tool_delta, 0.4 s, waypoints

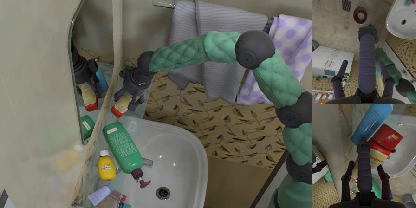R -28 1146 895, -28 94 18, 87 17 45, 72. L 163 939 224, 0 100 0, -55 0 83, 102. Camera 1217, 5 80 60, 100 -7 0

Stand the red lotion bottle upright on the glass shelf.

R506495494514519467491 L500500500500500500500
